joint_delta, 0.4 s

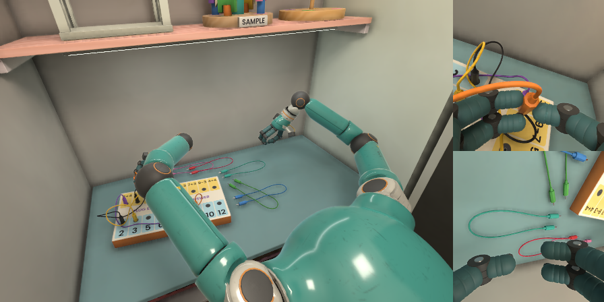R joints 89 76 -22 95 95 -89 -52, 604 -255 172, 34 41 -85, -10 91 40, 22, tips 0 -20 129, 12 19 131, -12 19 131. L joints 140 45 -112 65 70 -99 -134, 705 297 154, 27 79 -56, 95 -11 30, 6, tips 0 12 130, 12 -12 132, -12 -10 130. Torso joints 300. Base. Camera -77 373 716, 72 -44 -54, -55 -84 -4

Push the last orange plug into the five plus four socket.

R500500500500500500500499t500501499i500500500m500500500 L462458547405550514442496t500498499i500504498m500500501
